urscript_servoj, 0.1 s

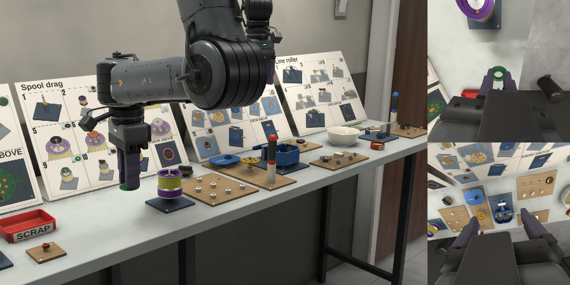R joints 84 62 -110 115 -67 -13 141, 379 -320 1033, 0 0 -100, 0 -100 0, 94. L joints -33 2 2 120 -42 -86 -59, 221 213 901, 0 1 -100, -98 18 0, 25. Torso joints 619. Camera -637 734 1254, 72 -64 -27, -66 -75 0
servoj([1.4631, 1.0767, -1.9263, 2.0025, -1.1780, -0.2299, 2.4600]) # right
rq_move(0) # right
servoj([-0.5734, 0.0368, 0.0313, 2.0946, -0.7335, -1.5096, -1.0218]) # left
rq_move(188) # left
set_torso([0.619])

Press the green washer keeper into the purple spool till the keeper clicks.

servoj([-0.5095, 0.0576, -0.1213, 2.0927, -0.6943, -1.5890, -0.9205]) # left
rq_move(255) # left
